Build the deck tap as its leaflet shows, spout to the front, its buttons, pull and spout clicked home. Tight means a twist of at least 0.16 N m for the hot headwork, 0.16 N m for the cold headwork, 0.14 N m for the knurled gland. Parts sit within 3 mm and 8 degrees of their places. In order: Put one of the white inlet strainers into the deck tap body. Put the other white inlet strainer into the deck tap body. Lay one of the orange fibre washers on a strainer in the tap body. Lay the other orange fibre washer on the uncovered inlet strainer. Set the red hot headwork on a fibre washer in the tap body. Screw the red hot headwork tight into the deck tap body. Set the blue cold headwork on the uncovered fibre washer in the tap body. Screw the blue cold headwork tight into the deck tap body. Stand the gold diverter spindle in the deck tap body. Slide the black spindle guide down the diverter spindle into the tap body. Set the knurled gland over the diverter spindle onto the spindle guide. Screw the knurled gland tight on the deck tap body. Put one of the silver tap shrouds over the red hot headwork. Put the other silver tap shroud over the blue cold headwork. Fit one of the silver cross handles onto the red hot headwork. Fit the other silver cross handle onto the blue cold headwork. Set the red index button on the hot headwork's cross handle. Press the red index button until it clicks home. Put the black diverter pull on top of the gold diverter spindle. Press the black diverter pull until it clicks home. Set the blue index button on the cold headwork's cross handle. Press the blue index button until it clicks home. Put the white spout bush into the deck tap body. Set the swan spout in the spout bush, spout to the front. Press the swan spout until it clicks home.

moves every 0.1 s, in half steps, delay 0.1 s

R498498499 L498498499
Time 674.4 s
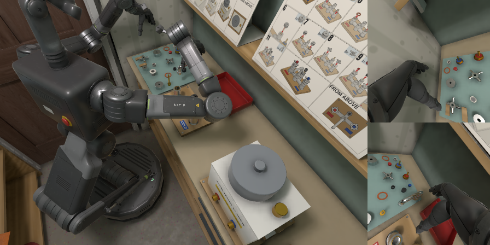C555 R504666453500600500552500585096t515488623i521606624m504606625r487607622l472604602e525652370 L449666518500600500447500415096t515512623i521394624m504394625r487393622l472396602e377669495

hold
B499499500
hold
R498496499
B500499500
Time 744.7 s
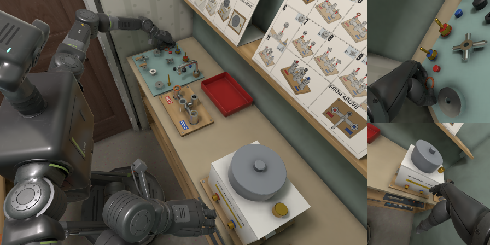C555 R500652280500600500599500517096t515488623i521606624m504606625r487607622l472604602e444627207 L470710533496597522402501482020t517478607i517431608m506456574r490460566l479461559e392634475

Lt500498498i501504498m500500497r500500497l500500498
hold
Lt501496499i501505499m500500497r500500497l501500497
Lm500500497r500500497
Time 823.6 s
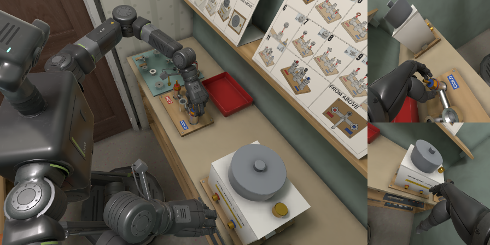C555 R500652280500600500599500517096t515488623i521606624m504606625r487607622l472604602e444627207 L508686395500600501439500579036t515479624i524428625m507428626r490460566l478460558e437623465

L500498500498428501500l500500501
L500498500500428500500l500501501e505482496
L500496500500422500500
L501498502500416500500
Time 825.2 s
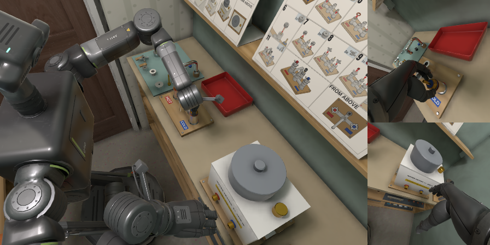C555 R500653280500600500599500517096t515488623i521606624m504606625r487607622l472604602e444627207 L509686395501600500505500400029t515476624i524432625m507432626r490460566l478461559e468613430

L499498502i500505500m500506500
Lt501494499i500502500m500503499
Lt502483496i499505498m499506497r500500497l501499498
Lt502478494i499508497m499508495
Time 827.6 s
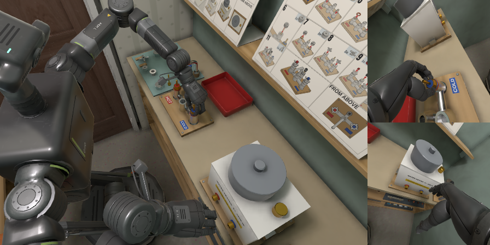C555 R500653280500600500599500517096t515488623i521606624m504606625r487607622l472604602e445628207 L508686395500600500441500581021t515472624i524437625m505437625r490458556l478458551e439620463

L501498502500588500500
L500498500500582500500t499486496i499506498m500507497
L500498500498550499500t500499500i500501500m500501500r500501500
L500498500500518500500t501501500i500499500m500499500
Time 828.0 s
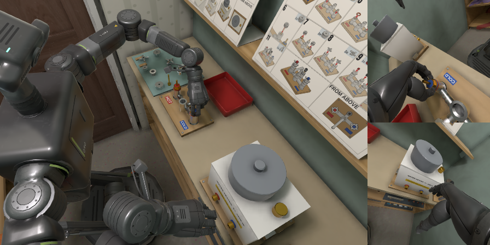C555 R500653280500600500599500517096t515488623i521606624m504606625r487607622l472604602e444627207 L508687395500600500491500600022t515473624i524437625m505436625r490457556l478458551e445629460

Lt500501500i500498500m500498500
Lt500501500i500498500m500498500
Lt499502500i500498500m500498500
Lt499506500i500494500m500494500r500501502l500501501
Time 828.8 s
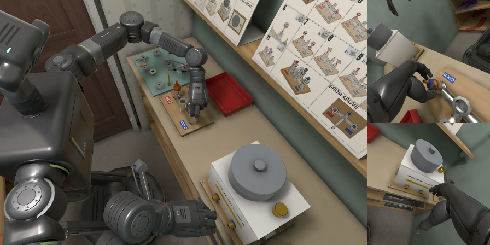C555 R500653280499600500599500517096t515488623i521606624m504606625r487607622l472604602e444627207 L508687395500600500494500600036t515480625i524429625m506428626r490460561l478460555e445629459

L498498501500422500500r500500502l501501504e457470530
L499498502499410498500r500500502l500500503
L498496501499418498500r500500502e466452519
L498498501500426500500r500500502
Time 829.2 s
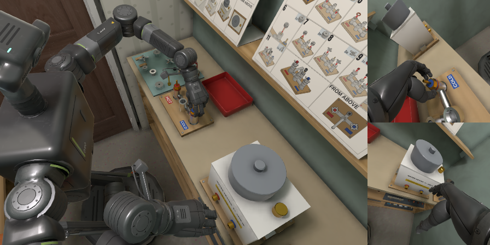C555 R500653280499600500599500517096t515488623i521606624m504606625r487607622l472604602e444628207 L509687395500600501448500586036t515479625i524428625m506428626r490460564l479461559e439624463

L498498501500428500500r500500502e490456501
L498500501500430500500
L500498500500434500500
L500498500500430500500
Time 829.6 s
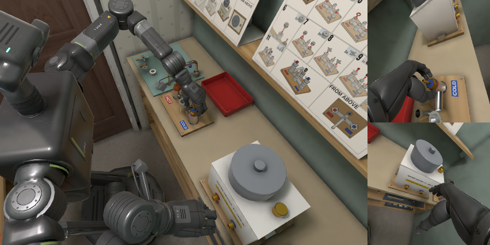C555 R500653280499600500599500517096t515488623i521606624m504606625r487607622l472604602e444627207 L508687395500600501414499551036t515479625i524428625m506428626r490460566l478461560e437617464

L500496500499420498500
L500498500499408498500e545502470
L502498501499398498500
L502498501500392500500e574494440
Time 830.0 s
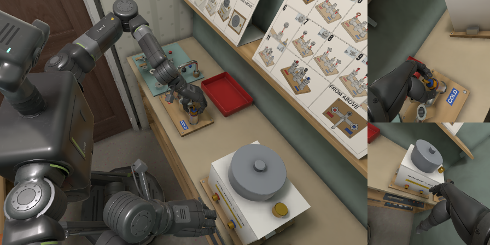C555 R500653280499600500599500517096t515488623i521606624m504606625r487607622l472604602e445628207 L508687395500600499401500486036t515479625i524428625m506428626r490460566l478461560e445617459

L500498500500388500500
L498500501502386501500e580504419
L496500501502384501500
L496500501501386504500t500498500i500501500m500503500e562498416
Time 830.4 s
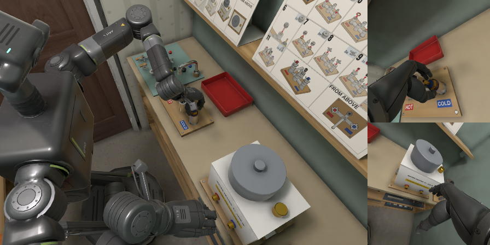C555 R500653280499600500599501517096t515488623i521606624m504606625r487607622l472604602e445628207 L509686395501600500440500420036t515479625i524428625m506428626r490460566l478461560e460618444

L496498501501384502500t500494500i500505500m500506500e551484420
L499496502501388502500e540492432
L498498501501420502500t500495500i500505500m500506500
Lt500500499i500505500m500506500
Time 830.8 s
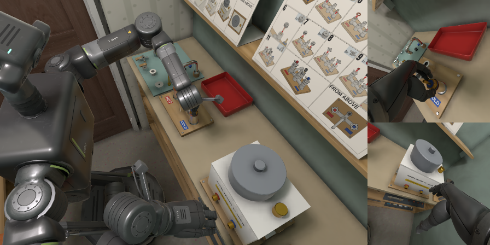C555 R500653280499600500599500517096t515488623i521606624m504606625r487607622l472604602e445628207 L509686395501600500503500400028t515475625i524432625m506433626r490460566l478461560e467617433

L496500501i500505500m500501499
Lt500502500i500505500
Lt500496500i499501500m500504499
L498498501500502500500t501487498i499505498m500508498r500500498l501499498
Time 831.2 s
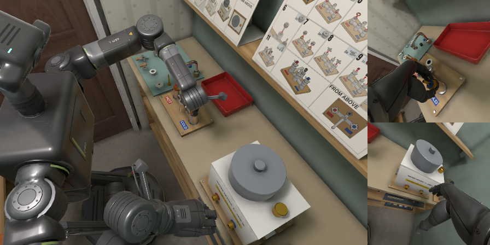C555 R500653280499600500599500517096t515488623i521606624m504606625r487607622l472604602e445628207 L508686395500600500511500401026t515476624i524436626m506435625r490460566l478461560e469618431

L498498501500534500500t502481495i498508497m499511496r500500497
L498500501500578500500t502478493i498512496m499513495r500500497l501500497
L499498502498606501500t501484495i499508497m499510496r500500497l500500498e464474553
L499498502498612501500t500483495i499509497m500511496r500500497l500500498
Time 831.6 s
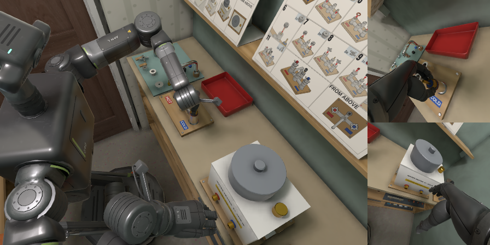C555 R500653280499600500599501517096t515488623i521606624m504606625r487607622l472604602e445628207 L509687395500600500476500403021t516473624i524437625m506437625r490460563l479461557e467616434

L498498501499612498500t500480494i498510497m500511495r500500497l500500498e444482571
L498498501499612498500t500477493i498510497m500512495r500500497l501499498
L498498501500612500500t500476492l501499498e427494576
L498498501500612500500r500499497l500499498
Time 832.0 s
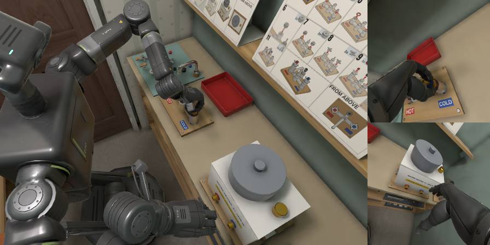C555 R500653280499600500599500517096t515488623i521606624m504606625r487607622l472604602e445628207 L509687395500600500414500449021t516473624i524437625m506437625r490460559l479460554e456613448

L498500501498606501500l500500498e425502562
L496500501498600499500
L496500501498590501500t499477492i498511496m500513494r500499499l500499499e454490528
L498500501498576501500
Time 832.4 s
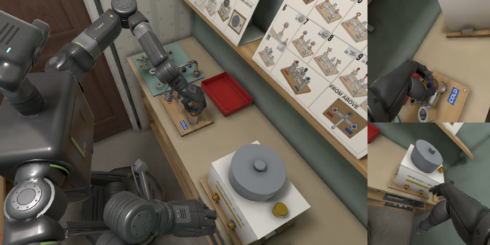C555 R500653280499600500599500517096t515488623i521606624m504606625r487607622l472604602e444627207 L508687395500600501402500520021t516472624i524437625m506437625r490459557l479459552e442613460

L499500502498566501500
L499498502498562501500r499499499l500500499
L499498502500562500500e498522507
L501498502500562500500e501552510
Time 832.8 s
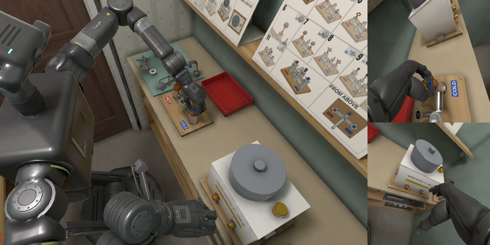C555 R500653280500600500599500517096t515488623i521606624m504606625r487607622l472604602e445628207 L508687395500600501425500567021t515473624i523437625m506437625r490458556l478458551e438612463

L499498502498562501500t500478493i499510497r500499500e505570509
L499498502498568501500i499509497e509574503
L499498502500584500500t500477492i498510497m499514494e528578487
L498498501500592500500t500482495i498507498m499511496
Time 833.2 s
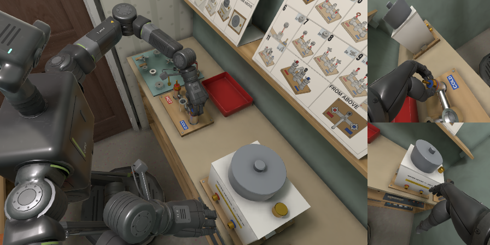C555 R500652280500600500599500517096t515488623i521606624m504606625r487607622l472604602e445628207 L508687395500600500458500591021t515473624i524437625m507437625r490457556l478459551e439623464

L498498501498564499500t500494499i500503500m500504499
L500498500500530500500t500501500i501500500m501500500
L500498500500508500500t500501500i500499500m501498500
Lt499501500i500498500m500498500
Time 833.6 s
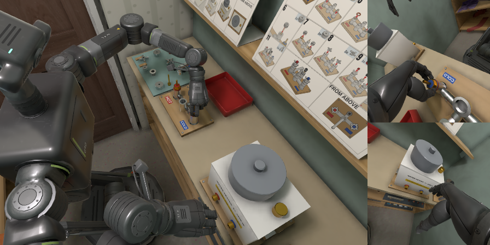C555 R500653280499600500599500517096t515488623i521606624m504606625r487607622l472604602e445628207 L508687395500600500495500600024t516475624i525436625m507436626r490457556l478459551e445631460

Lt499501500i500497500m500497500
Lt499505500i500494500m500493500r500501501l500501501
Li500494500r500500503
L498498501t500503500i499495500r500501504l500501504
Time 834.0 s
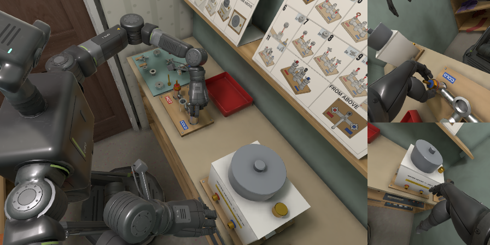C555 R500653280499600500599500517096t515488623i521606624m504606625r487607622l472604602e445628207 L508687395500600500495500600033t515478624i524432625m507430626r490458557l478459551e445631459

Lt500499500r500503505
L499498502500478500500t500499500r500502506l501501506
L499500502502436499500
L499498502502410499500r500499503l501501504e453464531
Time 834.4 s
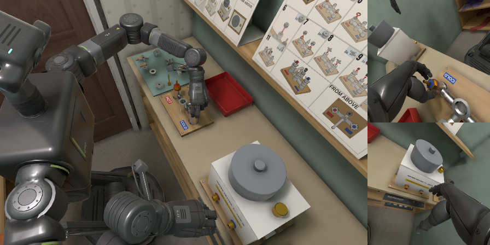C555 R500653280499600500599501517096t515488623i521606624m504606625r487607622l472604602e445628207 L509687395500600500484500599036t515479624i523428625m507428626r490460563l478461557e445631460

L496496501499412498500r500500502
L498496501499422498500
L498500499500426500500e487470506
L499498498500426500500e498470499
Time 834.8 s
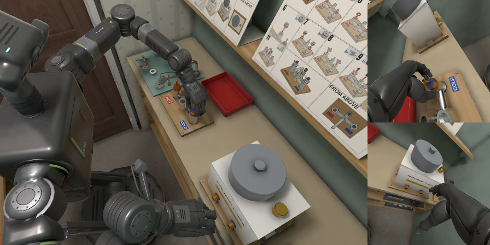C555 R500653280499600500599500517096t515488623i521606624m504606625r487607622l472604602e444627207 L508687395500600501432499573036t515479624i523428625m507428626r490460566l479461560e437625465

L500498500498428501500
L500498500500426500500
L501500502500416500500e527500486
L501498502499406498500
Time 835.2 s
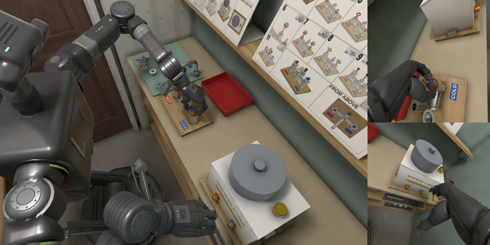C555 R500653280499600500599500517096t515488623i521606624m504606625r487607622l472604602e444627207 L508687395499600500404499529036t515479624i523428625m507428626r490460566l479461560e437621464

L501498502499396498500
L502496499502390499500e578498439
L500498500502388499500
L498498501502386501500e581504421
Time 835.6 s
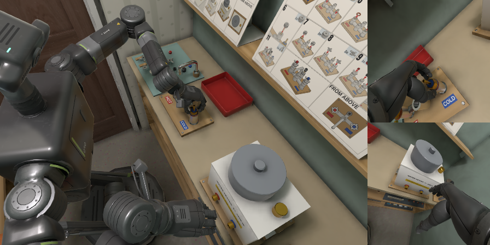C555 R500652280500600500599500517096t515488623i521606624m504606625r487607622l472604602e444627207 L509686395500600499409500459036t515479624i523428625m507428626r490460566l479461560e448622457

L496502501501384502500e573502417
L498500501501384502500t500498500i500501500m500502500e565472411
L498496501501386502500t500495500i500505500m500506500e553460413
L497496503501388504500t500495500
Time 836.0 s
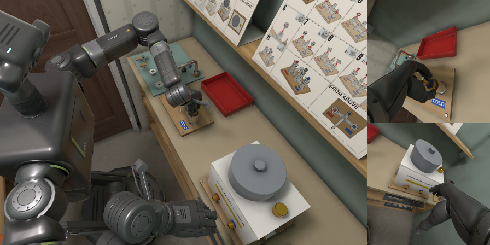C555 R500653280499600500599501517096t515488623i521606624m504606625r487607622l472604602e445628207 L509687395501600499476500403032t515477624i523430625m507430626r490460566l479461560e465618437

L496496501501420502500t500495500i500505500m500506500
L496500501501464502500t500501500i500505500m500506500
Li500505500m500503500
Lt500496499i500501500m499503499
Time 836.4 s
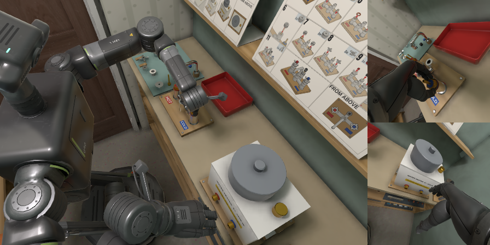C555 R500653280499600500599501517096t515488623i521606624m504606625r487607622l472604602e444627207 L509687395500600500511500401026t515476625i524435626m507435626r490460566l479461560e468620432

Lt501485497i499505498m499506497r500499498l500499498
L498500501500502500500t502476493i499509496m499511495r500500497l501500497
L499500502500536500500t501482495i499509497m500509496r500500497l501500497
L499498502500578500500m500510496r500500497l501500497e477476536
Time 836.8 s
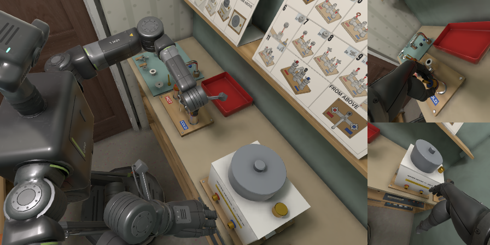C555 R500653280499600500599501517096t515488623i521606624m504606625r487607622l472604602e444627207 L509687395500600500503500400021t515472624i524436625m506436625r490460563l479461557e468619433

L497498503500606500500r500500497
L499498502500612500500t501482495i498508498m500511496r500500497l500500498e454472562
L499498502500612500500t501479493i498510497m499512495r500500497l500500498
L499498502499612498500t501476493i498511497m499513495l500499498e433484577
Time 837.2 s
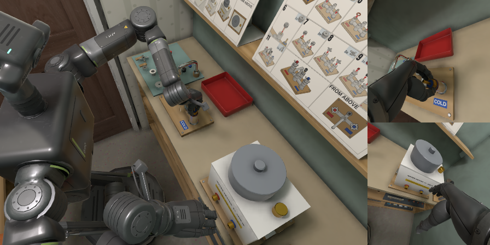C555 R500652280500600500599500517096t515488623i521606624m504606625r487607622l472604602e444627207 L509687395500600500433500426021t516473624i523437625m506437625r490460560l479461554e459614444

L498500501498612499500t501475491r500499497l500499498
L498500501500612500500
L499500502500608500500t500475491m500513494l500499499e429500561
L499500502498602501500
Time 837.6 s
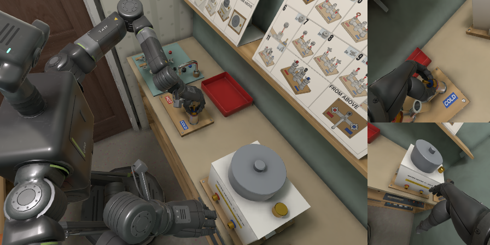C555 R500653280499600500599500517096t515488623i521606624m504606625r487607622l472604602e444628207 L508687395500600501401500485021t516472624i523436625m506437626r490459557l479460552e448614456

L499500502498592501500t499476492i498512496r499499499l500499499
L499500502498578499500
L499500502498566501500
L499500502498562501500r500498499
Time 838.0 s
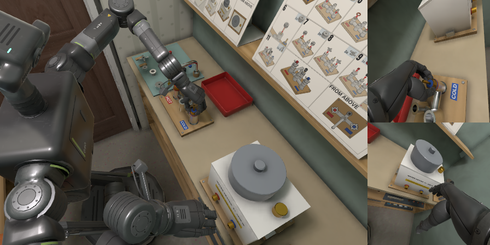C555 R500653280499600500599500517096t515488623i521606624m504606625r487607622l472604602e444628207 L508687395500600501411500545021t516472624i523436625m506436626r490458556l478458551e438613462

L501500502498562501500
L501498502498564501500e500546508
L501498502500566500500e506568507
L500498500500572500500e518580497
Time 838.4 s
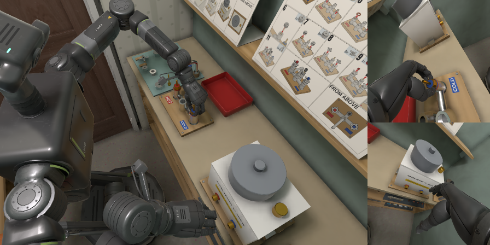C555 R500653280500600500599500517096t515488623i521606624m504606625r487607622l472604602e444627207 L508687395500600501443499582021t515472624i523437625m506436625r490457556l478458551e438620464

L500498500500588500500e534580481
L500498500498588501500t499484496i499507498m500509497
L500498500498560499500t500496499i500502499m500502499
Lt500501500i500499500m500499500
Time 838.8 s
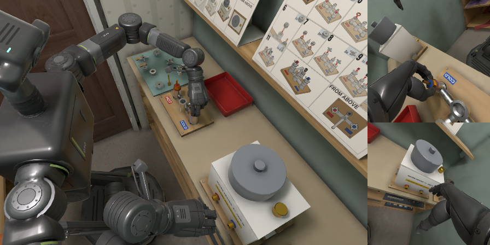C555 R500653280499600500599500517096t515488623i521606624m504606625r487607622l472604602e444628207 L508687395500600500489500599022t515473624i523437625m506436626r490457556l478458551e443631461

L498498501500506500500i500498500m500498500
Lt499501500i500498500m500498500
Lt499502500i500497500m500498500
Lt499506499i500494500m500493499r500501502l500501501
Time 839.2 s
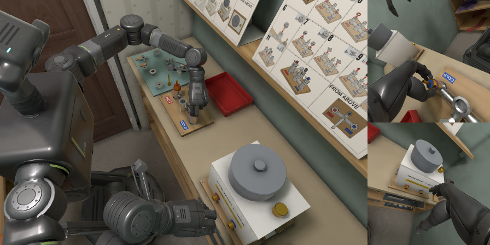C555 R500653280500600500599500517096t515488623i521606624m504606625r487607622l472604602e444627207 L508687395500600500495500600026t516475625i524434625m506434626r490457556l478458551e445632460

Lr500504503l501503503
Lt500502500i500496500m500496500r500501505l501502505
L498498501500498500500r500501503
L499498502500470500500r500499505l500500502
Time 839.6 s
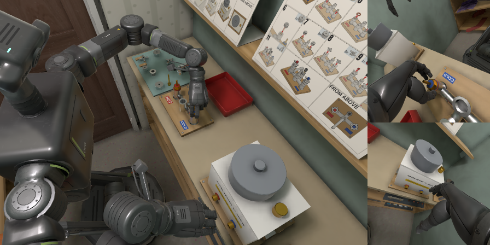C555 R500653280499600500599500517096t515488623i521606624m504606625r487607622l472604602e444628207 L508687395500600500495500600037t515480624i524428625m506428625r490459560l479461555e445632459

L501500502502428499500t500499500l500499503e461476529
L499498502500408500500l500500504
L496496499499414498500r500500502l500500502e465460521
L498498499499424498500l500500501
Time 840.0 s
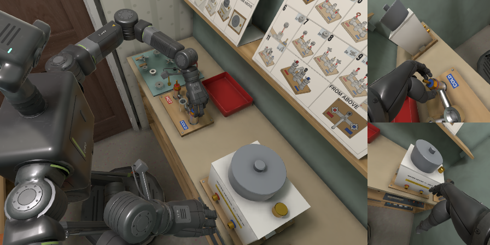C555 R500653280499600500599501517096t515488623i521606624m504606625r487607622l472604602e445628207 L509687395500600500450499587036t515479624i524428625m506428625r490459564l478461559e439629464

L498498499500426500500r500501501e489484505
L498500501498424501500r500501501l501500501
L501498502500424500500e504510499
L502496501500418500500
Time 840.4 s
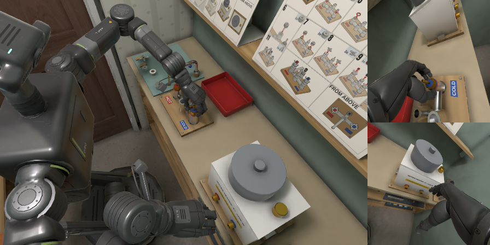C555 R500653280500600500599500517096t515488623i521606624m504606625r487607622l472604602e445628207 L508687395500600500410500544036t515479624i524428625m506428625r490460566l479461560e436625465

L501498502500410500500
L500498500499402498500
L500498500501394498500e570504449
L500498500502386499500
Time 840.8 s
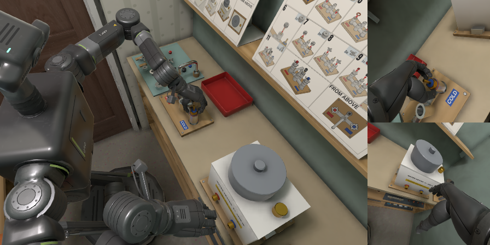C555 R500653280500600500599500517096t515488623i521606624m504606625r487607622l472604602e444628207 L508687395500600499401500489036t515479624i524428625m506428625r490460566l479461560e442627462

L501498502502384501500e586506424
L500500500501386502500e580500417
L498500501501386502500e572470413
L496498501501386502500t500497500i500503500m501504500e562438408
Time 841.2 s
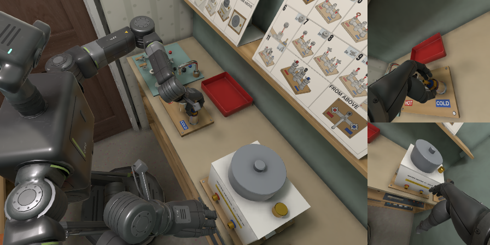C555 R500653280500600500599500517096t515488623i521606624m504606625r487607622l472604602e445628207 L509687395501600499439500421036t515479624i524428625m506428625r490460566l479461560e458628448

L496498501503384503500t500496500i500504500m501505500e551438414
L498496501502396501500t500496500i500504500m500505500e536468433
L498498501501438502500t500496500i500504500m500505500
Lt500496500i500504500m500505500
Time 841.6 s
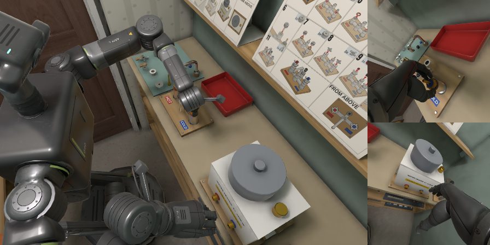C555 R500653280499600500599501517096t515488623i521606624m504606625r487607622l472604602e445628207 L509687395501600500508500400028t515475624i524432625m506433625r490460566l479461560e468619432

Lt500496500i500504500m500501499
Lt500501500i500504500m500500499
Lt500497499i500501500m500502499
L496500501500512500500t501484496i499506498m499509498r500500498l500500498
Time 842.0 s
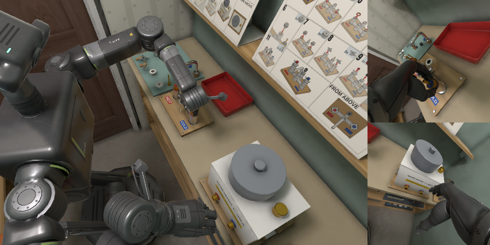C555 R500653280499600500599500517096t515488623i521606624m504606625r487607622l472604602e445627207 L509687395500600500512500401025t516475625i524435626m507434625r490460566l479461560e469619431

L498500501500550500500t502474492i498511496m499513495r500500497
L499498502500586500500t501476492r500500497l501500497
L497498503500606500500t501475491i498511496m500513494r500500497e461474558
L497498503500608500500t501474491r500500497l501499497
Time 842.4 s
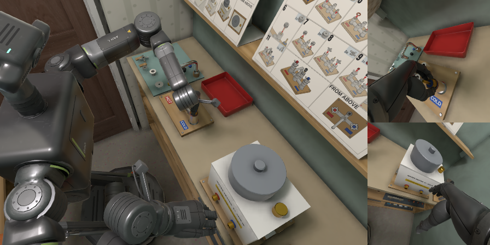C555 R500653280499600500599501517096t515488623i521606624m504606625r487607622l472604602e444627207 L509687395500600500471500404021t517472624i523436625m506436625r490460563l479461557e466617435

L499498502500610500500t501471489i498513496m500515494r500500497e444478569
L499498502500610500500t500469487i498515495m499516493r500500497l500500498
L499498502498608499500r500499497l500500498
L499500502498608499500l500500498e425500571
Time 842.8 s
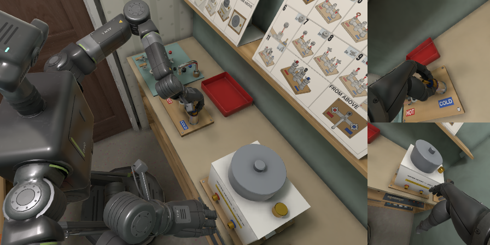C555 R500653280499600500599500517096t515488623i521606624m504606625r487607622l472604602e444627207 L508687395499600500409500459020t517471624i524437625m505436625r490460559l479460554e452614452

L499500502499608498500r500499498l500499498
L499498502500604500500
L499498502498588501500
L499500502498574501500t499470488r499499499l500499499e473490514
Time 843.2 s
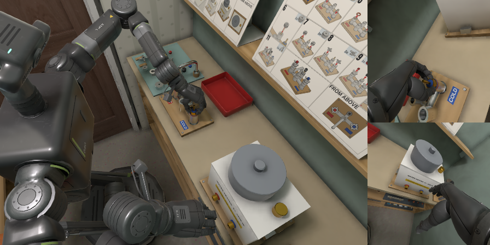C555 R500653280500600500599500517096t515488623i521606624m504606625r487607622l472604602e444628207 L508687395499600501404499528020t517471624i524436625m505436625r490459557l479459552e440613462

L499500502498568501500
L501498502498564501500
L501498502498562501500e496532507
L500498500498562499500e501560510
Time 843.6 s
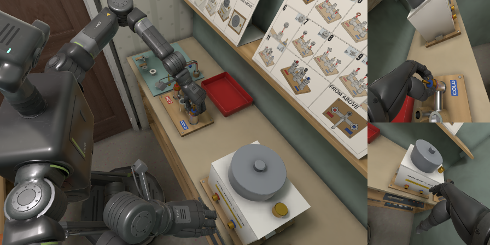C555 R500653280500600500599500517096t515488623i521606624m504606625r487607622l472604602e444628207 L508687395500600501426499568020t516471624i524437625m505436625r490458556l478458551e438614463

L501498502498568499500e508580506
L500498500500578500500e518584497
L500498500500588500500
L500498500500598500500t497470488r500499499
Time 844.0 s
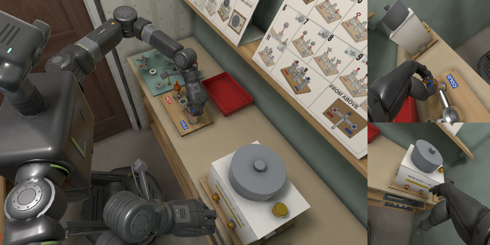C555 R500653280500600500599500517096t515488623i521606624m504606625r487607622l472604602e444628207 L508687395500600501462499593020t519471624i523437625m505437625r490458556l478458551e439626464

L498498501498602501500
L498498499498572501500t492470487
L496498499500534500500
Lt485470487
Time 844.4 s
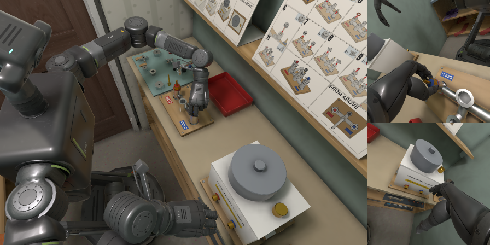C555 R500653280499600500599501517096t515488623i521606624m504606625r487607622l472604602e445628207 L509687395500600500517500598018t526470624i523436625m504440624r490457556l478458551e450633456

hold
Lt483470487
L494496500500504500500t491483494i499509497m501507496
Lt499498500i500501500m500501500
L494498500500506500500t500501500i500499500m500499500
